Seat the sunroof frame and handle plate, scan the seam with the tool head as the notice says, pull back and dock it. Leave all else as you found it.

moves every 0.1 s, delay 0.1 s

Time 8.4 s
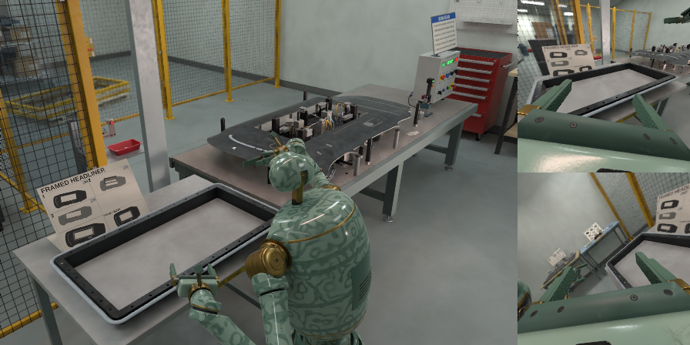C526 R495674621415507449455540580110e569722691 L448715518467507594592527530110e520757451

hold
B500503498
B500512494
L500500499 B500524488
R499499497 B499535483
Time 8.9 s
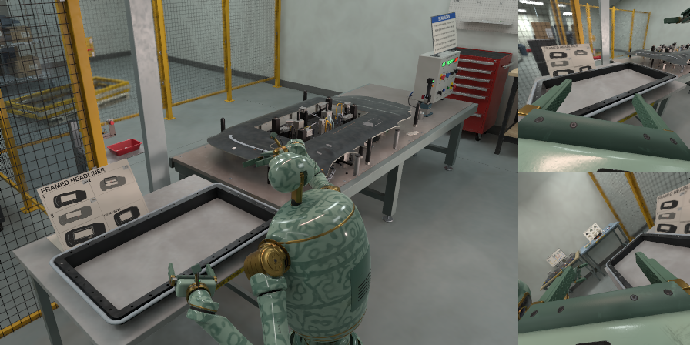C526 R494674619414507450456540580110e569722689 L446715517468507595592527529110e518757449

B499543478
B500549475
B500551474
B500551474
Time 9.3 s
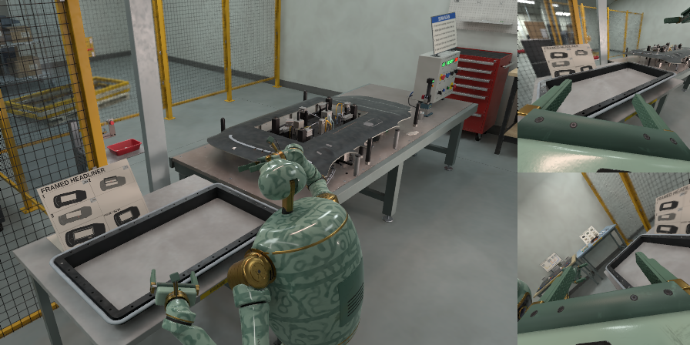C526 R489674607411507456462540583110e569722673 L434715509475507597594527522110e503757437

B500549476
B499542479
B499533483
B500522489
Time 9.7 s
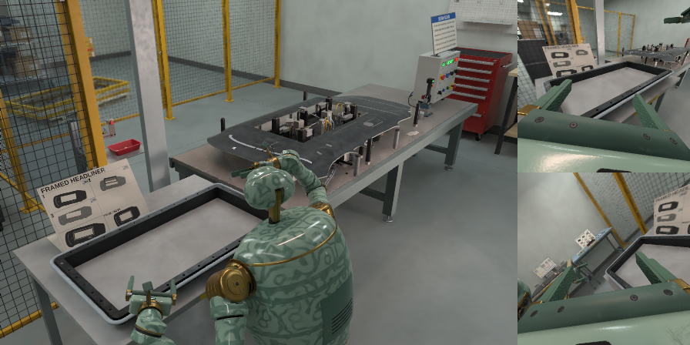C526 R482674596408507462468540586110e567722655 L421715501482507598595526516110e484757425

hold
hold
hold
hold
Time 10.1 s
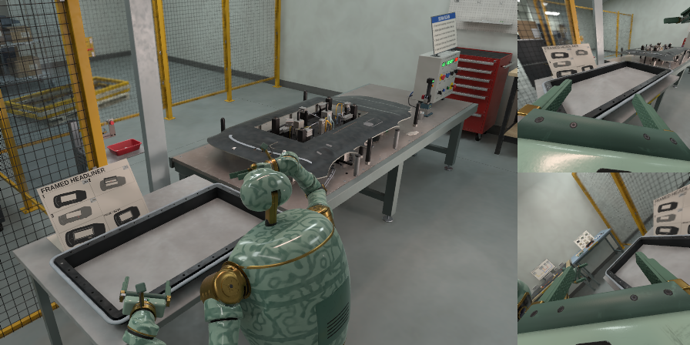C526 R481674594407507463469540586110e566722651 L419715500483507598595527514110e478757422

hold
R500500500
hold
hold
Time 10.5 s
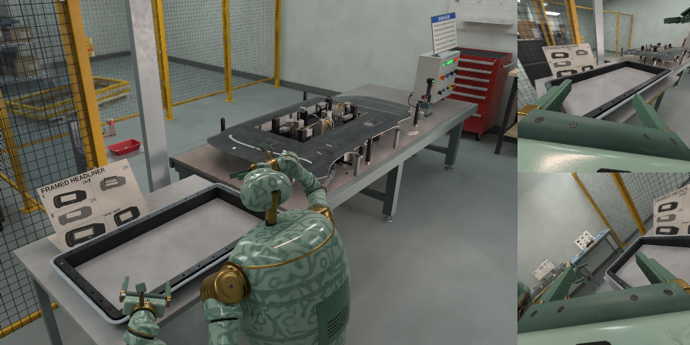C526 R481674594407507463469540586110e566722651 L418715500483507598595527515110e478757422

hold
R502494499e502494499 L501494499e497501503
R502486498e505486497 L502486499e494498505
R502481498e507481495 L501481499e494492503
R501483499e506483494 L500483499e495489502
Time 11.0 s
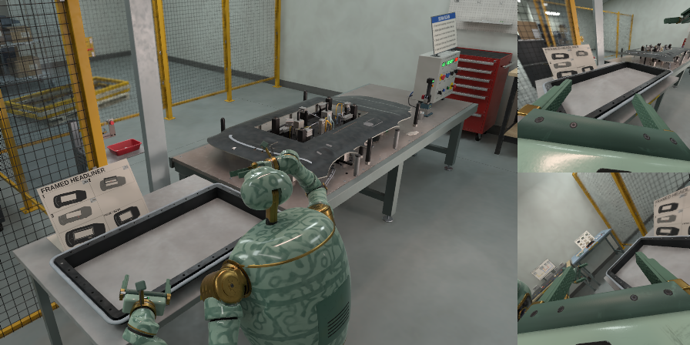C526 R481671594407507463469540586110e566719650 L419712500483507598595526515110e477757423

R499490502e504490496 L499490500e496494502
R498498503 L499497501e497499502
hold
R500499500
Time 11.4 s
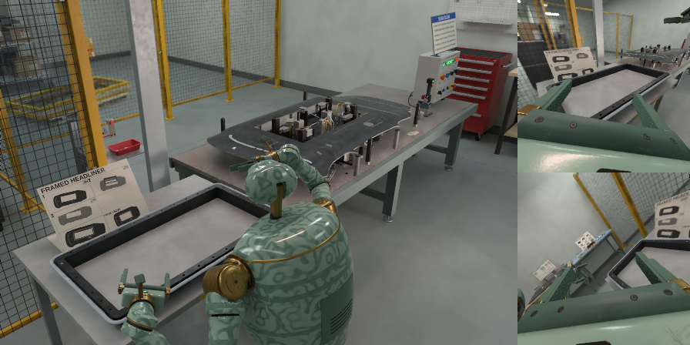C526 R481667594407507463469540586110e569715648 L419707500483507598595527515110e475754424

hold
hold
R500503504500501499500 L498501504501501498500
R501507509501502497500 L495502508501502496500
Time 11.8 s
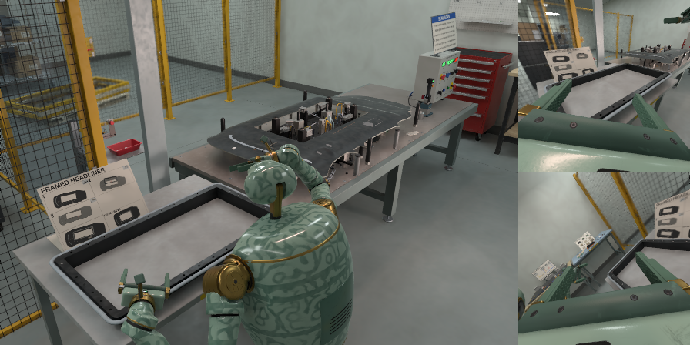C526 R481667594407507463469540586110e568715649 L418707500483507598595526515110e475754424

R501512517501504495500 L490503515502504494500
R502518525501505493500 L486505522503506491500
R502524534501507490500 L484507530502507487500
R502527539502509489500 L482508536501508485500
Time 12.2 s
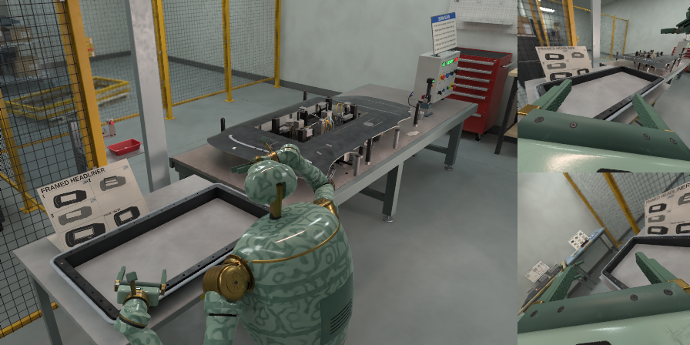C526 R481672601406514468476541588110e575715647 L414709507490505599598517509110e468753424

R503529541502509488500 L483508541499509485500
R503531542502509487500 L484509545496509486500
R504532544503510487500 L486511547493508487500
R504531543503510487500 L488512546490507488491
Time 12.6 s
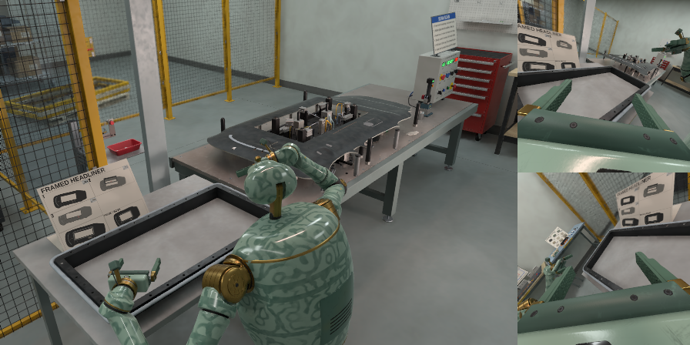C526 R482685619407532481495541591110e587714645 L407713525505507600600494495110e448746426

R504529541502509488500 L490512543488505490500
R504527539502508488500 L491513539487503492489
R504525536502508489500 L491514534487501494500
R504523534502508490500 L489514528486499495500e471478522
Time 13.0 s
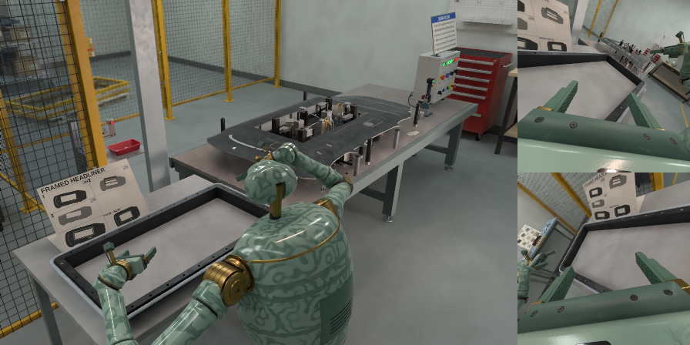C526 R484698637413549494514537592110e592711643 L402719544517522596597477488090e427729431

R504523533502508490500 L487515524485498496500e476497530
R504525535502508489500 L486516523484496497500e479502532
R504525535502508489500 L484517520483495498500
R505524534502508490500 L481516515483493499500
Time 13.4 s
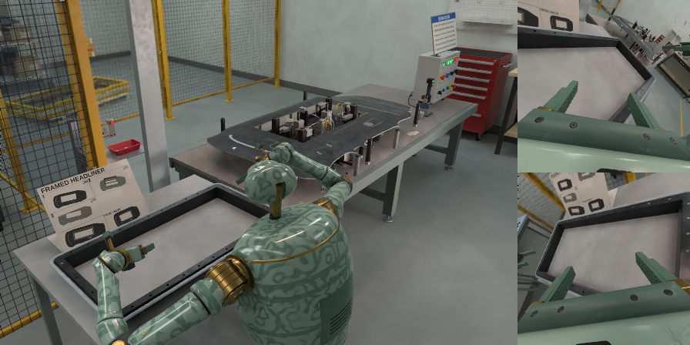C526 R485709653422562505530531590110e591711643 L397726556517542589595469497090e415725443

R504522533502508491500 L479515510483492500500
R504521531502507491500 L477513504484490501500
R504521530502507491500 L474511499485489501500
R504520529502507491500 L473510495486488501500
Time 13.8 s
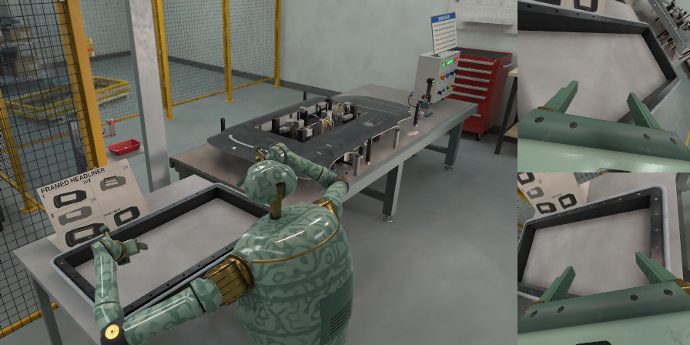C526 R487720667433573514544524587110e587712645 L387733560507563578594469516090e409723455

R504519527502506491500 L471508491486487502500
R504518526502506492500 L470507487487487503500
R504517526502506492496 L470506484488487504500
R504517526502506492500 L469505480488486504500
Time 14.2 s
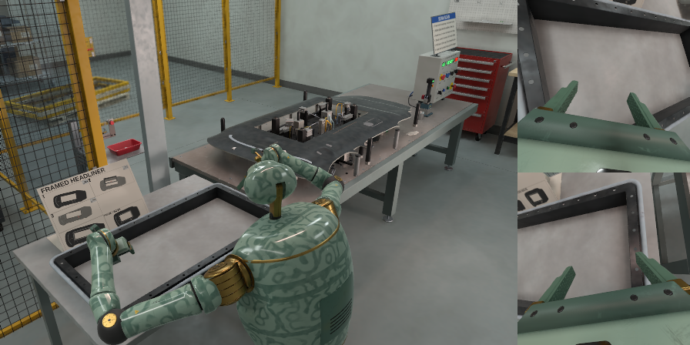C526 R489729680444580522554515583110e582712646 L375737557493577563589477539090e406719460

R504516525502506493492 L468505477489485504500
R504516524502506493500 L467506474490485504500
R503515522502505493492 L469506474491485504500
R503513519502504494500 L473506476492487504500
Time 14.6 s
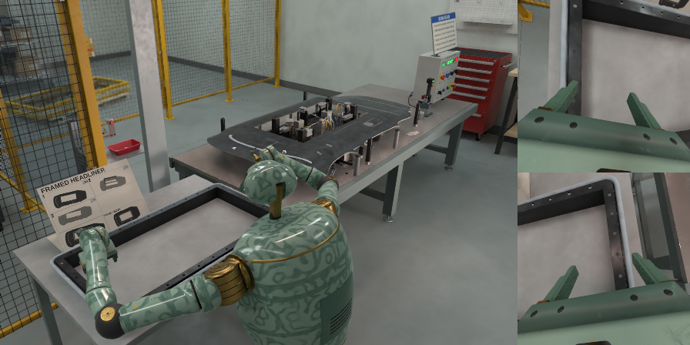C526 R491736690455585527562508578098e577713648 L362739549478585548581488558090e405715461

R503510515501504495500 L479504480494490503500
R502506511501503497500 L486502486495493502500
R501503506501501498500 L492501491497495501500
L497500496499498501500
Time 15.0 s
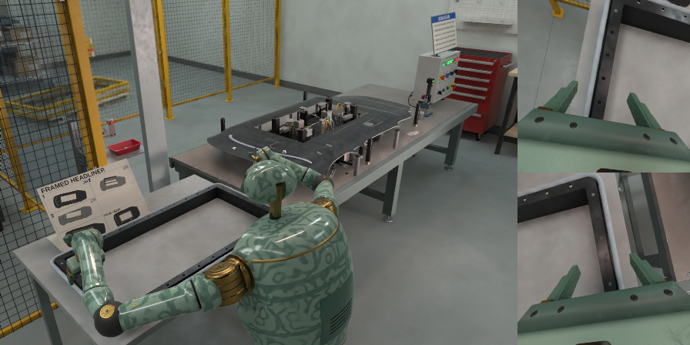C526 R492741698464588531567501574090e572713648 L351742539467588534569498572090e405713461

hold
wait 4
R501499499
hold
hold
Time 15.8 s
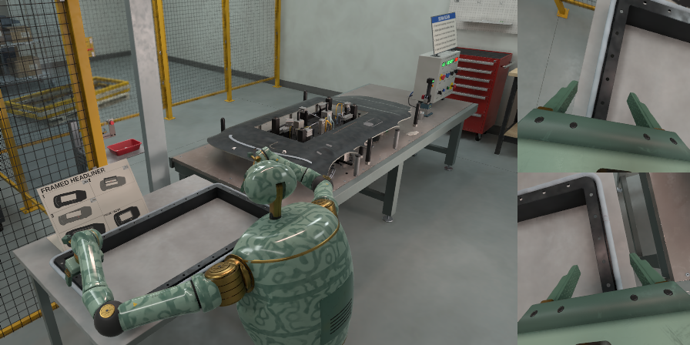C526 R492742699465588532567500574090e572713648 L350742538465588532567500574090e405713460

R498504501 L497504503
R496509504500501500486 L494509507500500500486
R493517506 L491516511
R492522507500501500487 L489520513500500500497
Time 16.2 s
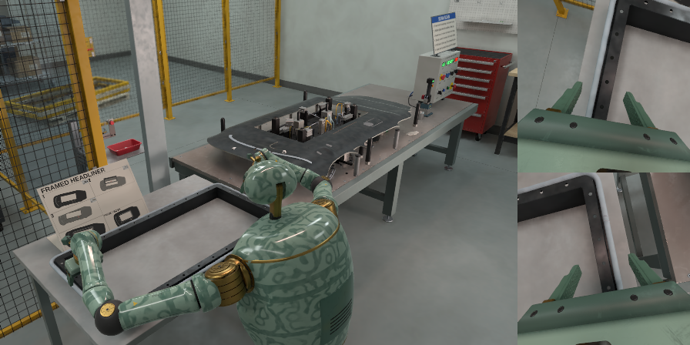C526 R491745700466588532568500574076e571714648 L348745540465588532567500574076e405714462

R493525507 L491523512
R495526505 L493524508
R498522502 L496522504
R500516500 L499517501
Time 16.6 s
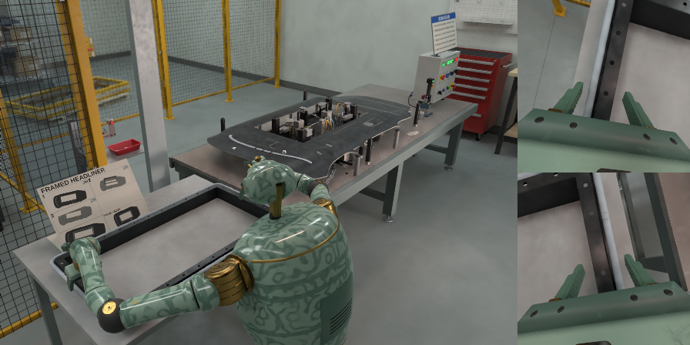C526 R488756703466589532568500573072e567718648 L344755544466589531567500574072e404718468

R500510499 L501511499
R500507499500500501497 L501506499500500500497
hold
L500500500
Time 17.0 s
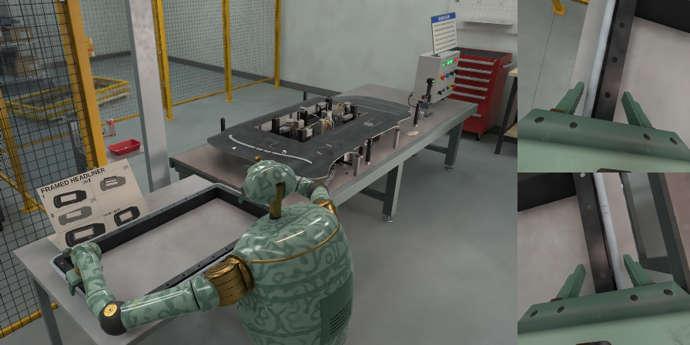C526 R488761703465588532568501573069e567721647 L344760544466589531567500574069e405720469

hold
R501499500500500500460 L500499500501500500460
R501499500500500500460 L501499500501500500460
R499499497500500500460 L502499501500501500460
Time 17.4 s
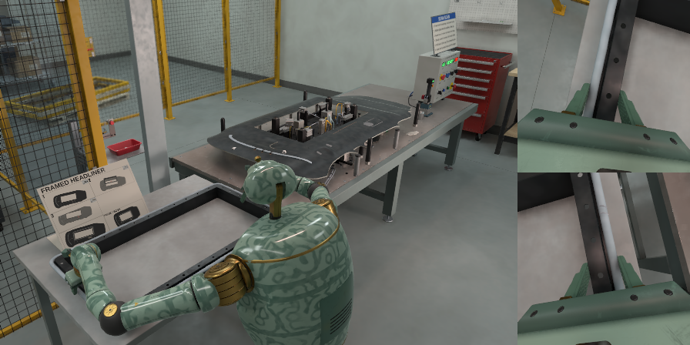C526 R488761703465588532568500573050e568721647 L343760544465588532567500574050e405721468

R499499497500500500490 L502499501500501500490
R499499497500500500490 L502499501500501500490
R499499497500500500490 L502499501500500500490
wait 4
R499498498 L502498501
R499497498 L502496501
R499492497 L502492501
R499486497 L502486501
R499476497 L503476501
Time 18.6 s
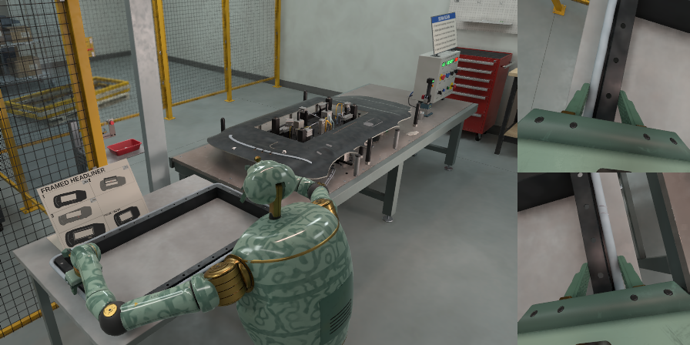C526 R488761703466588532568500573050e568721647 L343760544466589531567500574050e405720468

R499467498 L503467501
R499460498 L502460501
R499455497 L502455501
R499450497 L502451501
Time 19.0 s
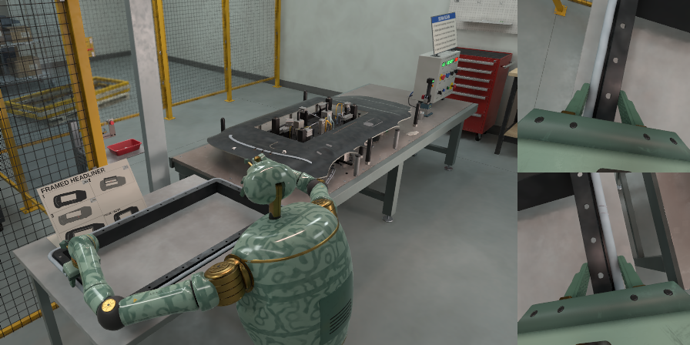C526 R488751703467589531568500573050e567716649 L344750544466589530567500574050e403715469

R499447497 L502448501
R499446498 L501446501
R500447498 L502446501
R500450498 L502450501
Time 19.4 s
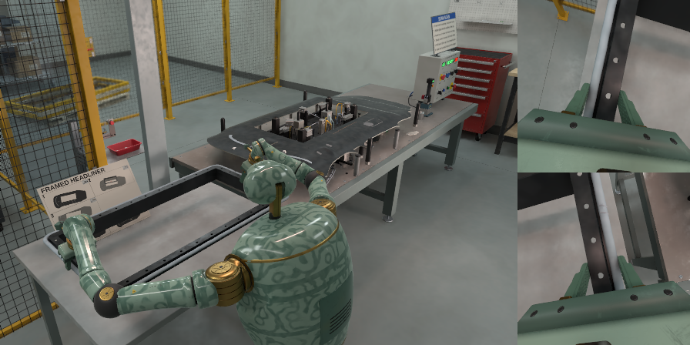C526 R488731703467589531568500573050e564707650 L343730544467589530567500574050e402706472

R500455497 L502455500
R500461497 L502462500
R501468498 L502468501
R501475498 L502475500
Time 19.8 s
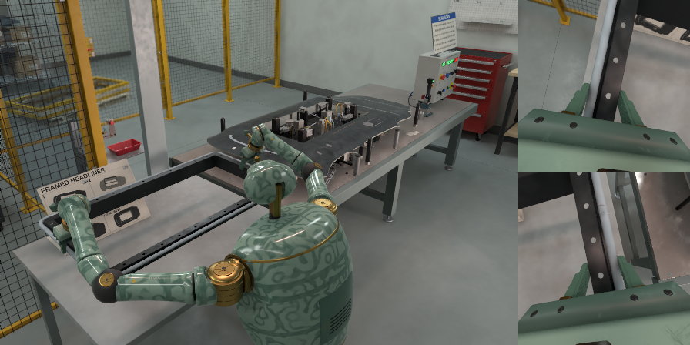C526 R488715703467589531568500573050e560698650 L343714544467589530568500574050e402697476

R500482497 L502482500
R500488497501500501500 L502488499
R501489497 L504489499501500501500
L504491499
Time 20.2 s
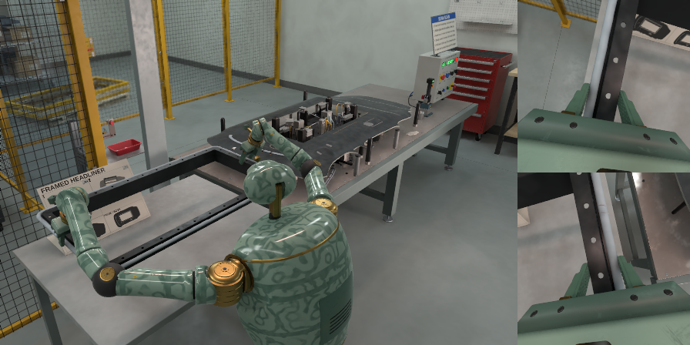C526 R488709703466588532568500573050e559695650 L343708544466589531568500574050e402694477

R502492496
hold
R501494497
hold
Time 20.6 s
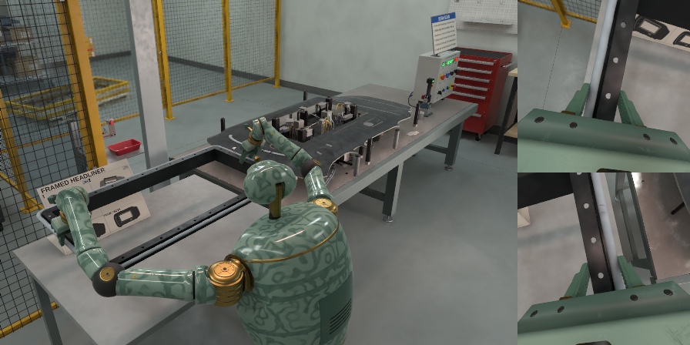C526 R488708703466588532568500573050e559694650 L343708544466589531568500574050e402694477

B500497500
B500492500
B500485500
B500479500
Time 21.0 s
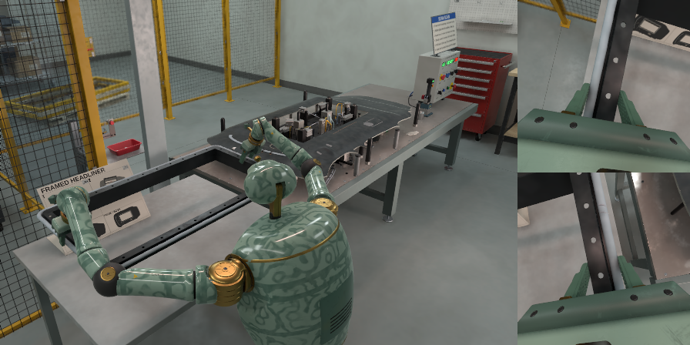C526 R488708704466588532568500573050e560694651 L344708545466589531568500574050e403694478

B500473500
B501468500
B501462500
B500457500
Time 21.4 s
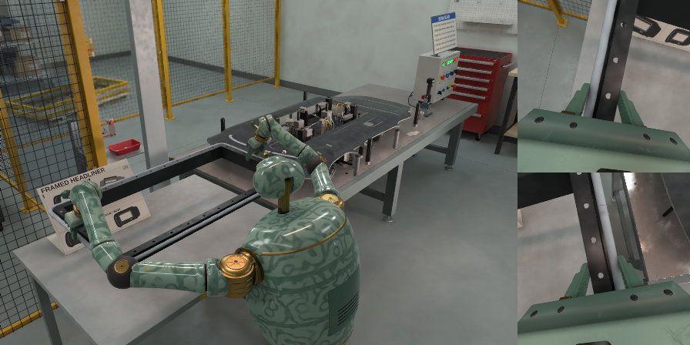C526 R496708713466588532568500573050e568694660 L352708554466589531568500574050e410694487

B500452500
B501448500
B501444500
B501441500
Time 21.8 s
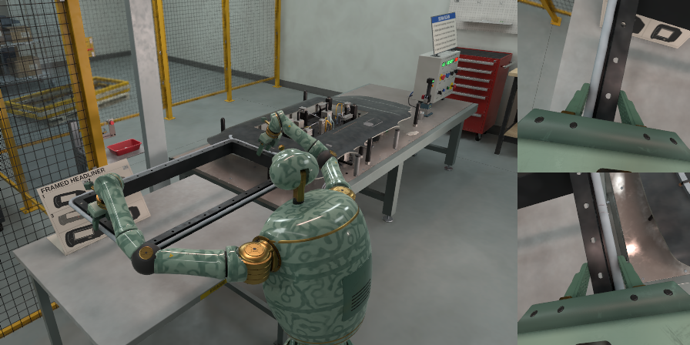C526 R510708728466588532568500573050e582694675 L366708569466589531568500574050e424694502

B501437500
B501435500
B500433500
B500431500
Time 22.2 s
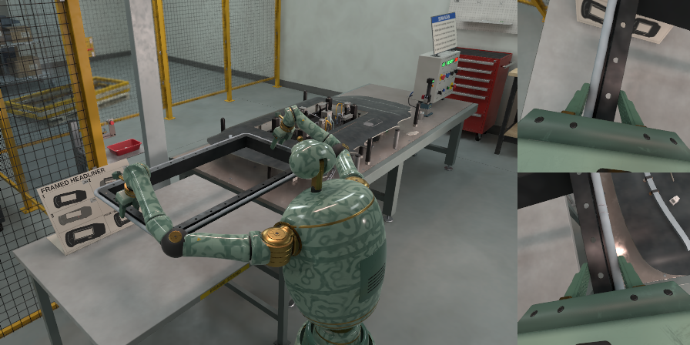C526 R528709749466588532568500573050e599694695 L384708590466589531568500574050e442694523

B501431501
B501431500
B501431500
B501431500
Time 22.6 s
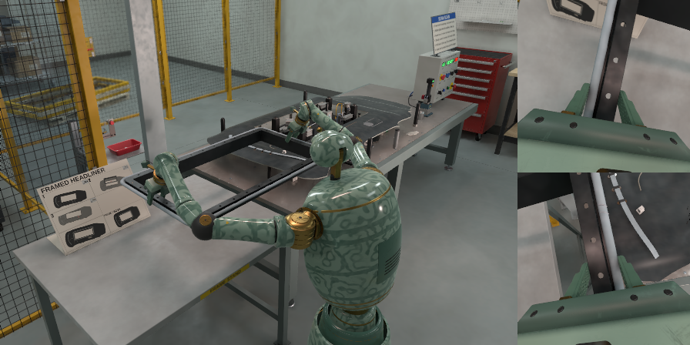C526 R548709772466588532568500573050e620694718 L404708613466589531568500574050e462694545

B501433500
B501435500
B501438500
B500441500
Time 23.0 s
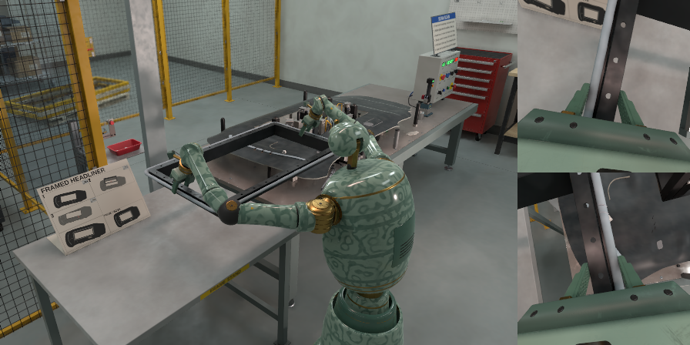C526 R565709791466588532568500573050e639694740 L421708632466589531567500574050e482694567

B500444500
B501448500
B501453500
B500457500
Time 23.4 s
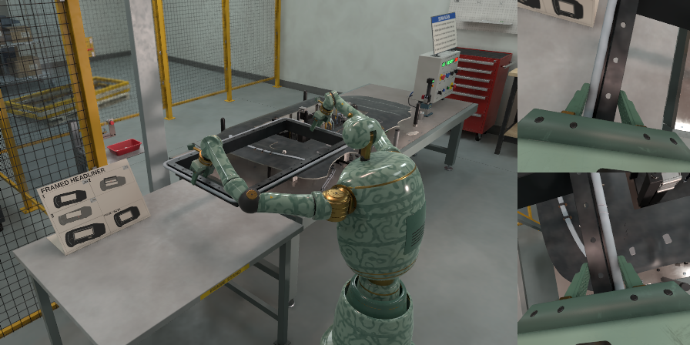C526 R584709813466588532568500573050e655694759 L440708654466589531567500574050e498694586

B500462500
B501468500
B501474500
B500480500
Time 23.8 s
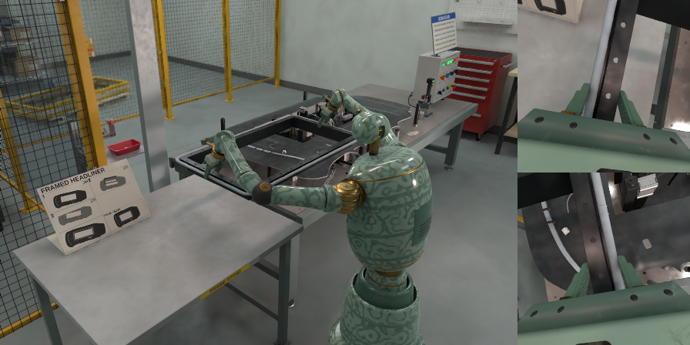C526 R595709825466588532568500573050e667694772 L451708666466589531568500574050e509694599

B500486500
B500491500
hold
B501496500
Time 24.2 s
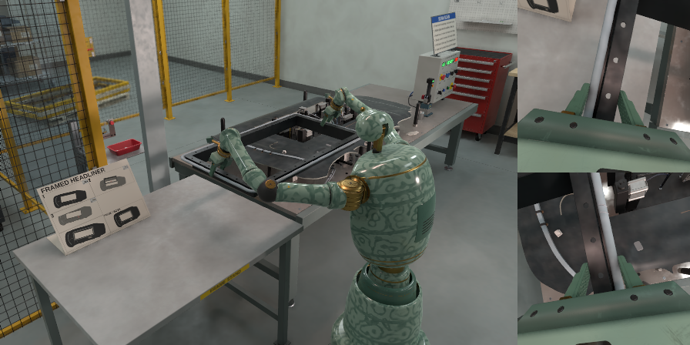C526 R599709830466588532568500573050e671694777 L455708671466589531568500574050e514694604

B503491500
B505486500
B506480500
B507475500
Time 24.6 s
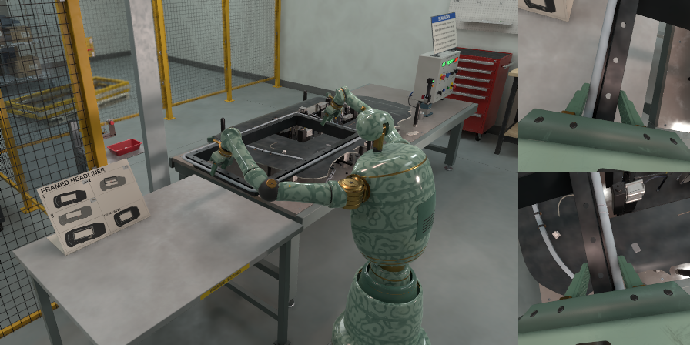C526 R601708834466588532568500573050e673694780 L457708674466589531567500574050e515694607

B509470501
B511464501
B512459500
B513456500
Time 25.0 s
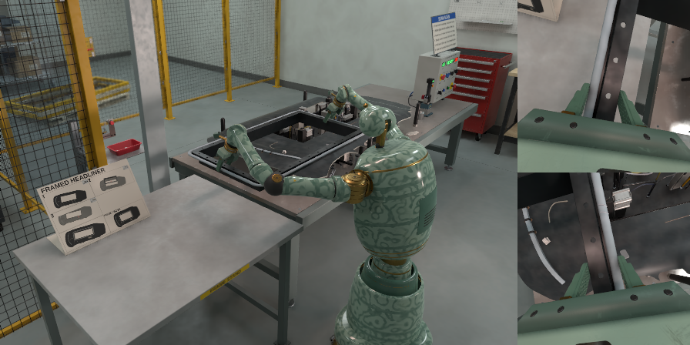C526 R606708846466588532568500573050e678694793 L462708686466589531567500574050e521694619

B515452501
B516448501
B517444500
B518441500
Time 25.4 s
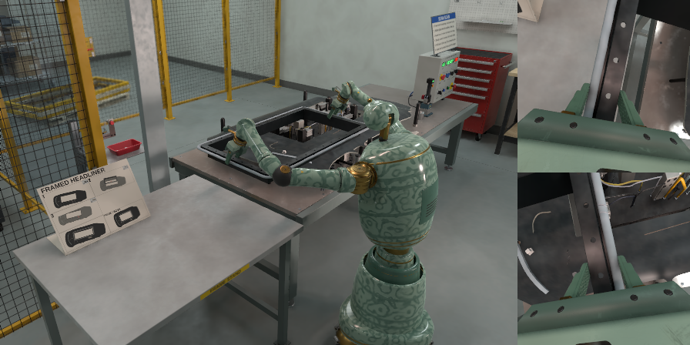C526 R614708863466588532568500573050e687694813 L471708703466589531567500574050e531694639

B518439500
B519437501
B520435501
B520434500
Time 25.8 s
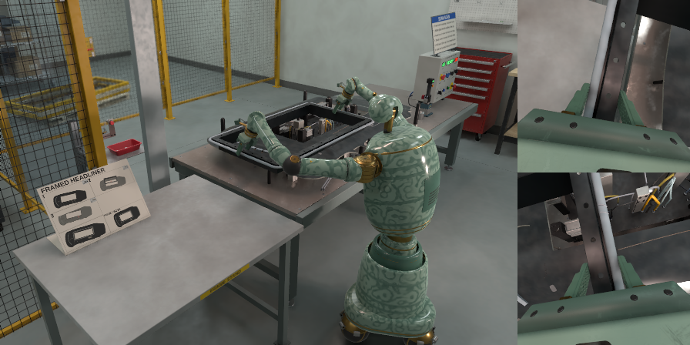C526 R627708891466588532568500573050e699694838 L484708731466589531567500574050e543694664

B520433500
B521432501
B521433501
B520434500
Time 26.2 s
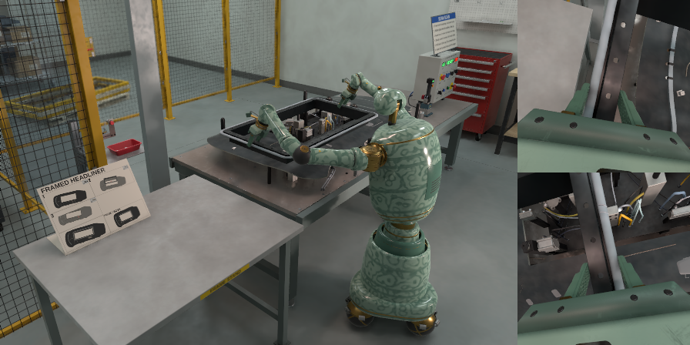C526 R640709919466588532568500574050e712694866 L497708759466589531567500574050e555694692

L503493499 B519434500
B519436501
B519438501
B518441500
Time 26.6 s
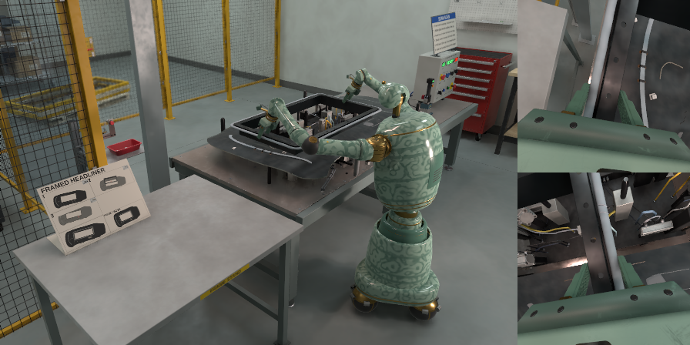C526 R653709946466588531568500574050e724694893 L509708786465589531567500574050e568694719

B517443500
B516446501
B515450501
B514454500
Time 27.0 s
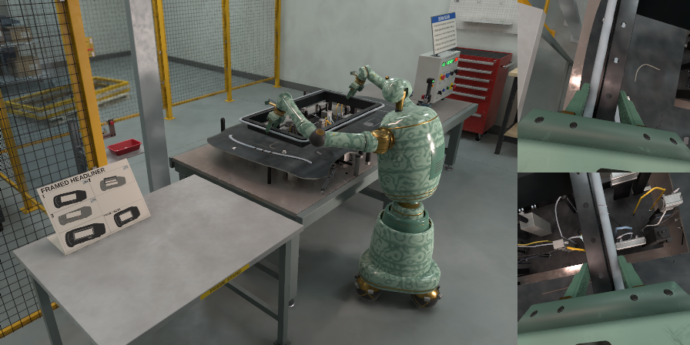C526 R662709967466589531568500574050e735694917 L519708807466589531567500574050e579694743

B513459500
B511463500
B510468500
B508473501
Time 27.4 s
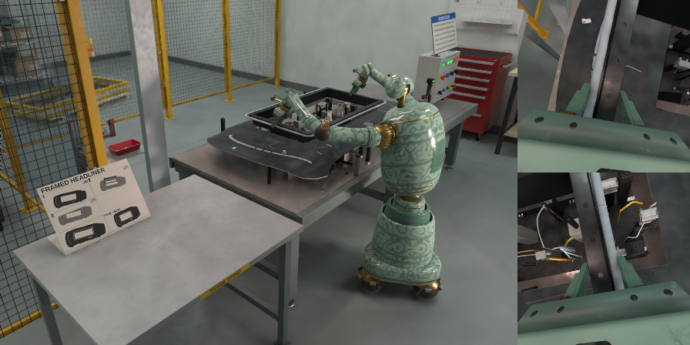C526 R670709986466589531567500574050e743694935 L527708826465589531567500574050e587694760

B506478500
B505483500
B504489500
B502495500
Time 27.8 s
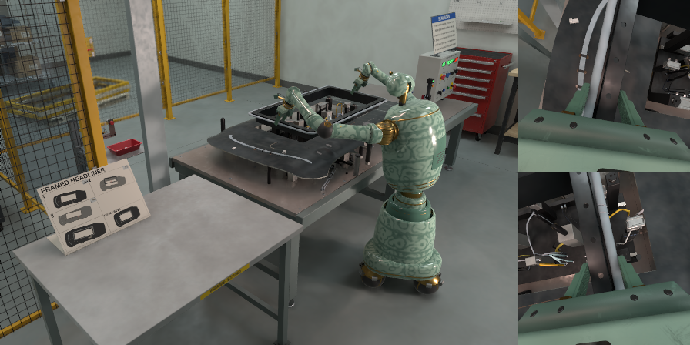C526 R676709997465588531567500574050e747694944 L533708837465589531567500574050e592694770

hold
hold
hold
hold
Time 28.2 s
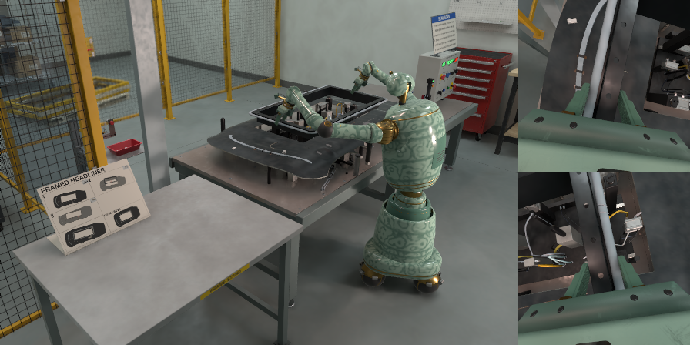C526 R676709998466588531567500574050e748694946 L533708838465589531567500574050e592694771

hold
hold
hold
B502498500
B504494500
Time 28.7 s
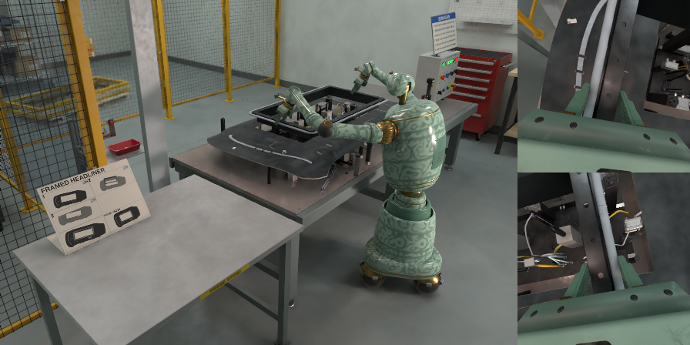C526 R676709998466588531567500574050e748694946 L533708838465589531567500574050e592694771

B507490499
B509486498
B511483499
B514480499
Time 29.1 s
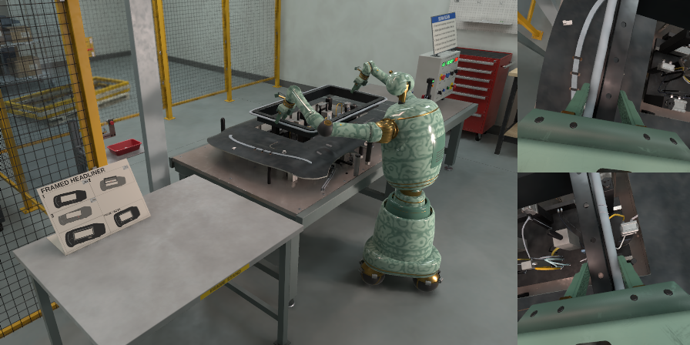C526 R677709999466588531568500574050e749694950 L534708843466589531567500574050e593694776

B516477498
B517475498
B518474498
B519473498
